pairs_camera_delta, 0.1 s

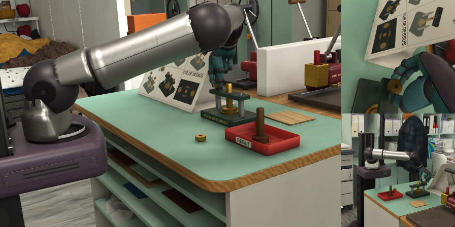R 151 -95 1332, 7 97 24, -19 -23 96, 21, tips 14 28 124, 25 65 125, 5 64 125, -10 40 61, -21 40 55. Camera 382, -7 -96 -27

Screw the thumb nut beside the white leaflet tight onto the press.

position x=-1 y=+0 z=+0 rotation rx=+3.3 ry=+31.1 rz=+8.7 grip=-15 thumb thumb_x=+4 thumb_y=+26 thumb_z=-9 index index_x=-3 index_y=-14 index_z=-4 middle middle_x=+0 middle_y=-11 middle_z=-5 ring ring_x=+0 ring_y=+0 ring_z=-2 little little_x=+0 little_y=+0 little_z=-1
